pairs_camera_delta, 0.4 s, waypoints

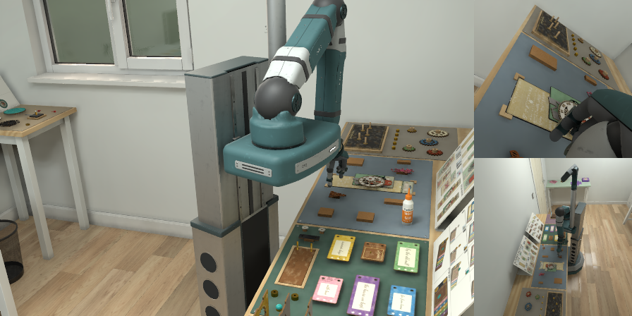R 333 69 1739, 1 90 44, 64 -34 69, 38, tips 15 10 124, 15 83 126, 6 43 74. Base. Camera 807, -6 -93 -37

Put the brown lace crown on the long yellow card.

position x=-4 y=+16 z=+10 rotation rx=+0.3 ry=-0.6 rz=+0.2 grip=+1 thumb thumb_x=+0 thumb_y=+0 thumb_z=+0 index index_x=+0 index_y=+1 index_z=+0 middle middle_x=+0 middle_y=+0 middle_z=+1 | base forward=+0 left=+0 turn_left=+0.0
